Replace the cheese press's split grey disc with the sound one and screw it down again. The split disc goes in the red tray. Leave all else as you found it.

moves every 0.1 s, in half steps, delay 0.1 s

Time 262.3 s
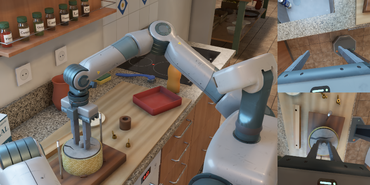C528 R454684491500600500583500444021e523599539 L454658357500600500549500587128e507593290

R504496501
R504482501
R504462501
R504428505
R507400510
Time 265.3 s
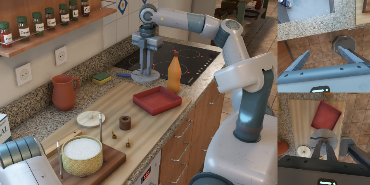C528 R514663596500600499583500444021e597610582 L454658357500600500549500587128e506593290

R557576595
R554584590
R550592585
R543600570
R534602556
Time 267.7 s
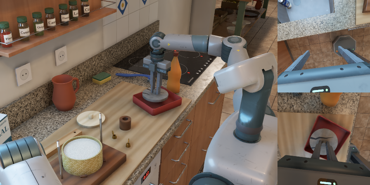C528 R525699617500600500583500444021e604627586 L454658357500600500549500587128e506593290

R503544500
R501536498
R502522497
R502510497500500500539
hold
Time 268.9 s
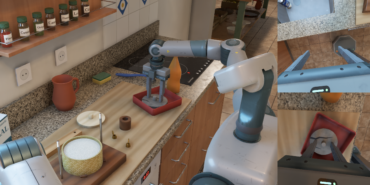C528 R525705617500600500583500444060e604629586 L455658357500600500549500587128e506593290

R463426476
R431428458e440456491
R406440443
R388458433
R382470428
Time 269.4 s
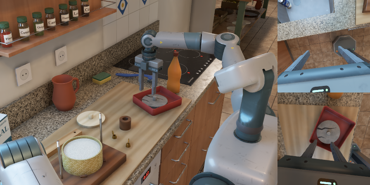C528 R510692609500600500583500443060e592622585 L455658357500600500549500587128e506593290

R380480427
R379486428
R379490428e383484468
R379496428e380486461
R379500428
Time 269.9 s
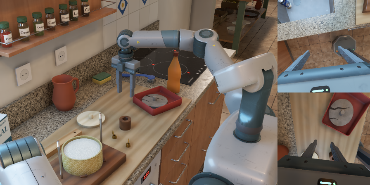C528 R484689594501600500583499444060e567617579 L454658357500600500549500587128e507593290

R380506427
R380512427
R382516428
R392528435
R407536444
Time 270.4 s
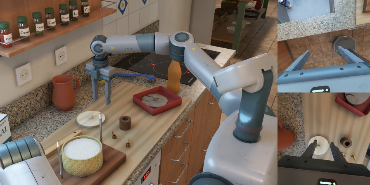C528 R458692578501600500582499443060e542620568 L454658357500600500549500587128e507593290

R440540464
R471540482
R493526495
hold
hold
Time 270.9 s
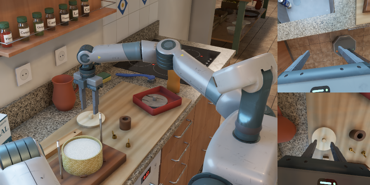C528 R450699574501600500583499443060e534624564 L454658357500600500549500587128e507593290

hold
hold
hold
hold
R505500503
hold
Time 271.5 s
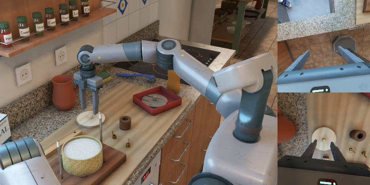C528 R450699574500600500583500444060e534624564 L454658357500600500549500587128e507593290

hold
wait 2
R506506502
R506516502
R506530502
R504540501e496516499
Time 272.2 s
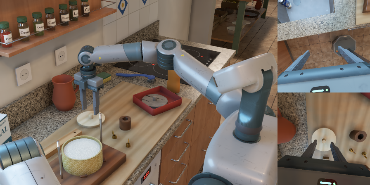C528 R450701574500600500583500444060e535626564 L454658357500600500549500587128e507593290

R504538501
R504530501
R503516500
hold
hold
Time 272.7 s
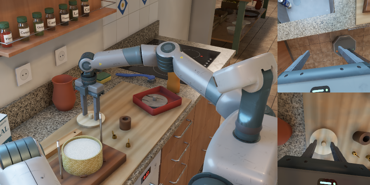C528 R451708574500600500583500444060e535628565 L454658357500600500549500587128e507593290

R502498501500502500460
R502498501500502500460
R503498500500500500460
R504498501500500503479
R504496501
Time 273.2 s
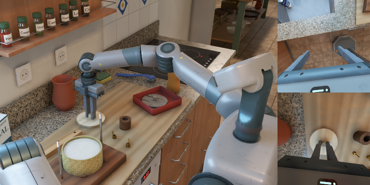C528 R451708574500600500582500443021e535628565 L454658357500600500549500587128e507593290

R504484501500500500500
R503468495
R502438477
R504416456
R506398436
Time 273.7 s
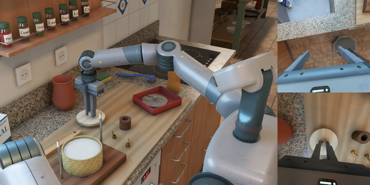C528 R451702572500600500582500443021e535623564 L454658357500600500549500587128e507593290

R507392421
R507392414
R508396410
R507400407e496436468
R507402404
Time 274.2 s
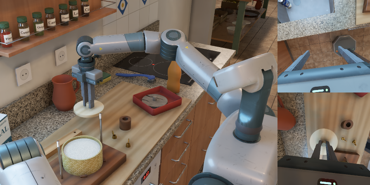C528 R451680555500600500582500443021e537609560 L454658357500600500549500587128e507593290

R508404400
R509408398
R508412393
R509418391
R508426385
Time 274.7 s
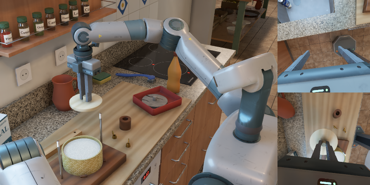C528 R452661533500600500582500443021e535597551 L454658357500600500549500587128e507593290

R509434381e483452444
R508452375e480458442
R509474374e476466444
R508512378
R509550391
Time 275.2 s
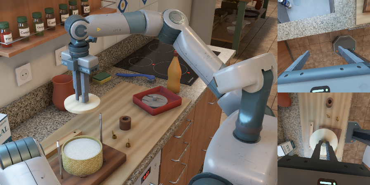C528 R453650507500600501582500443021e531588540 L454658357500600500549500587128e507593290

R506586416
R506610443
R506618467e472544505
R506610482
R504586491
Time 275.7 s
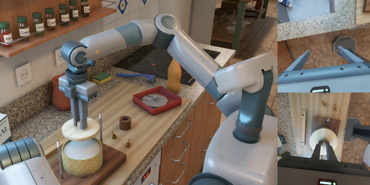C528 R454670492501600500582500443021e525595538 L454658357500600500549500587128e507593290

R503560495
R503532500
hold
hold
hold
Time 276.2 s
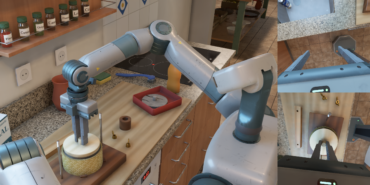C528 R454681491500600500582500443021e523599539 L454658357500600500549500587128e507593290

hold
R504500501
R504504501
R504506501
R503506502
R503506502
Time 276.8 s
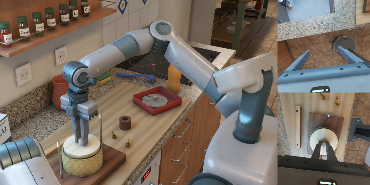C528 R454682491500600500582500443021e523599540 L454658357500600500549500587128e507593290

R504508501
R503508500
R503508500
hold
R503502500499500502539
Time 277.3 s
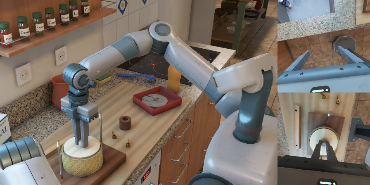C528 R454684491500600500582500443021e522600540 L454658357500600500549500587128e507593290

hold
R503498502
R503498502
hold
hold
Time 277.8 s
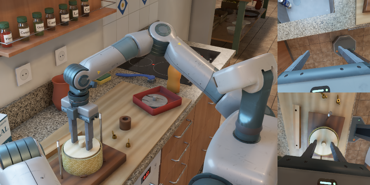C528 R454684491500600499582500443060e523600540 L454658357500600500549500587128e507593290

R503482500
R504462501502500501520
R505428503
R509402511e520456490
R517384527e534452500
R528382550e547454514
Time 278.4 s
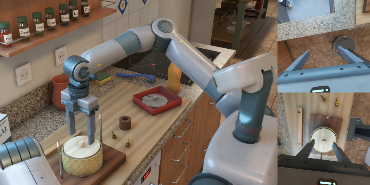C528 R455672492499600500582501443080e527593540 L454658357500600500549500587128e507593290

R545408579e559468537
R556438604e570484557
R563476619e575502573
R565506625e576518579
R565530622e574530579
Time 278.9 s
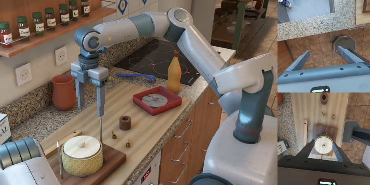C528 R464657511499600500582501443080e543590552 L454658357500600500549500587128e507593290

R564548620e571538576
R562558616e569544572
R559566613e568546566
R559572611
R557578607
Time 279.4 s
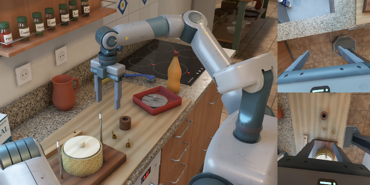C528 R477668536499600500582501443080e559599568 L454658357500600500549500587128e507593290

R556584604
R552588599
R549592589e548556539
R541590576
R530576551
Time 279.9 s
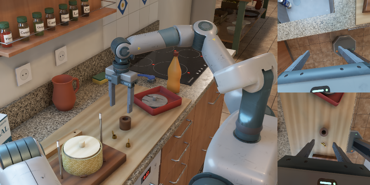C528 R488687557499600500582500443080e571612578 L454658357500600500549500587128e507593290

R516558526
R506534509
hold
hold
hold
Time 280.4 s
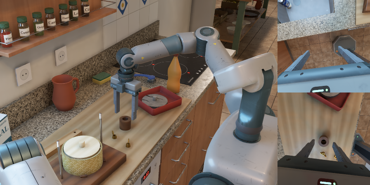C528 R490697562499600500582500443080e573616580 L454658357500600500549500587128e506593290

hold
R503498500
hold
R501498498
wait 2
R501510498
R503524500
R503546500
R503558500
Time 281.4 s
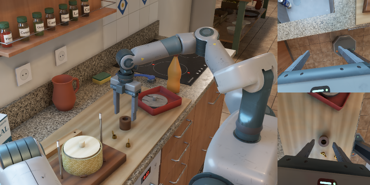C528 R490700562500600500582501443080e572618580 L454658357500600500549500587128e507593290

R503556500e486522502
R503544500
R503526500500498500500
hold
hold
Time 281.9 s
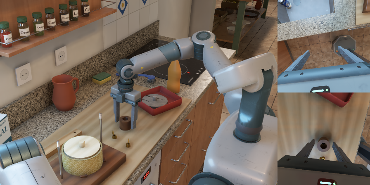C528 R490710562500600500583500444080e571621581 L454658357500600500549500587128e507593290

hold
R500498500500500500460
R500498500500502500460
R501498498500502500460
R503498500500500500490
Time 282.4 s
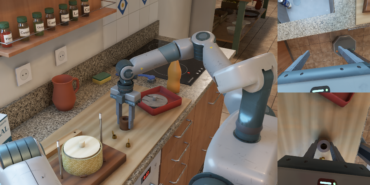C528 R490710562500600500582500443051e570621581 L454658357500600500549500587128e507593290

R503496500500500500490
R503482500500500500490
R501462498
R497430490
R493400483
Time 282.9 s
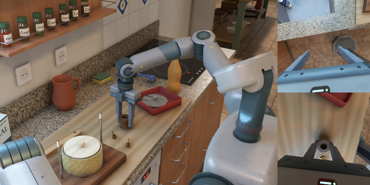C528 R490704562500600500582500443051e571619581 L454658357500600500549500587128e507593290

R486382465e486442478
R479376450e475434470
R470382435e462434463
R463388424e454438457
R460398415e445442453
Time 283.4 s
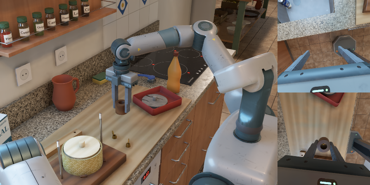C528 R485680551500600500582500443051e566606574 L454658357500600500549500587128e506593290

R457406408e441444448
R454414403e435446444
R451422396e431450438
R447430391e427456433
R445440387e425460427
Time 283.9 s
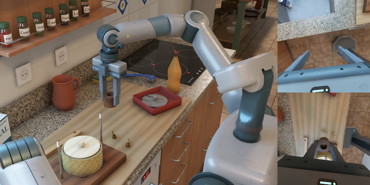C528 R474662530500600500582500443051e553594562 L454658357500600500549500587128e506593290

R443452383e423466423
R442462382e422472420
R441482379e420482419
R443504381e419494420
R447538391e421512431
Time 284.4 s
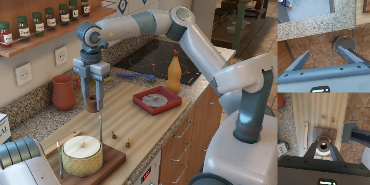C528 R461655505501600501582500443051e536588545 L454658357500600500549500587128e507593290

R456566407e428526446
R469586436e444536468
R484590464
R496576485
R502556494
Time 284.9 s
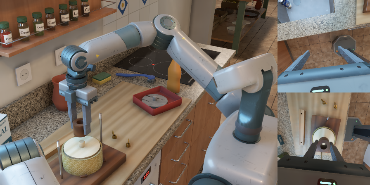C528 R454672491501600500582500443051e525594538 L454658357500600500549500587128e507593290

R504530498
hold
hold
R503498502
hold
hold
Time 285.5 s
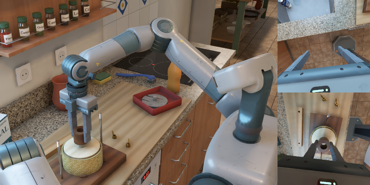C528 R454676491500600500582500443051e524596539 L454658357500600500549500587128e507593290

hold
hold
hold
R503498502
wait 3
R504502501
R504504501
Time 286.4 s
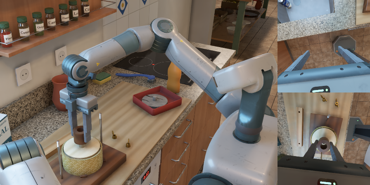C528 R454676491500600500582500443051e524596539 L454658357500600500549500587128e507593290

R504506501
R503506502
R503508502
R504508501
R503510500
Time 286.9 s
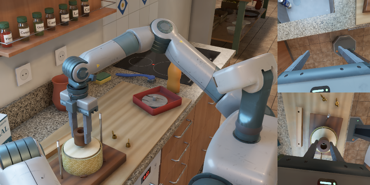C528 R454678491500600500582500443051e524597539 L454658357500600500549500587128e507593290

R503510500
R502510501
R502510501
R504508501
R504508501
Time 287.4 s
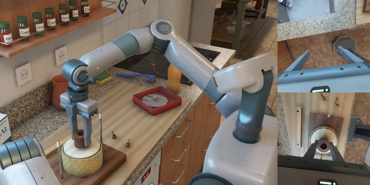C528 R454681491500600500582500443051e523599539 L454658357500600500549500587128e507593290

R504508501
R503508500
hold
R502500501500500500529
R503498502
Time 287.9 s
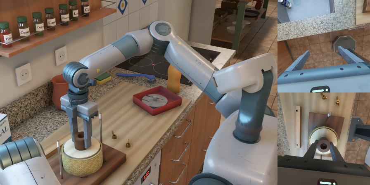C528 R454682491500600500582500443053e523599540 L454658357500600500549500587128e507593290

hold
hold
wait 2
R503484500
R503468500
R503446500
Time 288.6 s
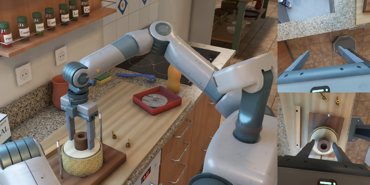C528 R454681491500600500582500443080e523599539 L454658357500600500549500587128e507593290

R500434503
R487428518e507476487
R467434536e499486484
R443460560e482510484
R425492574500500500485e467534484
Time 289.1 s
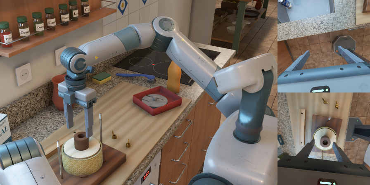C528 R451668495500600500582500443080e524595537 L454658357500600500549500587128e507593290

R416524583e457552484
R416546583
R424564579
R431578573
R439592565
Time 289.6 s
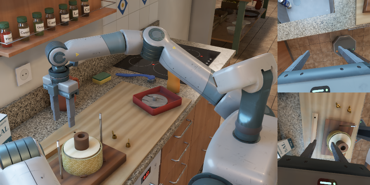C528 R433675511501600499582499443065e514608534 L454658357500600500549500587128e507593290

R447602553
R462608539
R474606526
R488586516
R497560508
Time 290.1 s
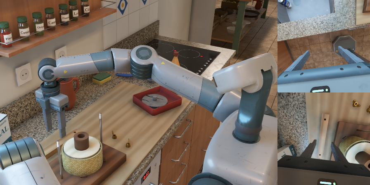C528 R423697521501600500582499443065e507624532 L454658357500600500549500587128e507593290

R502532501
R503512500
hold
hold
R502506501
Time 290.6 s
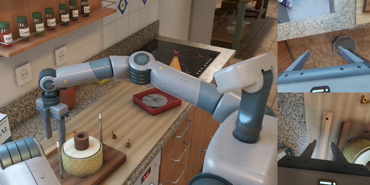C528 R423703521500600500582500443065e507626533 L454658357500600500549500587128e507593290

R502516501
R503530500
R503538500
R504538501
R504530501
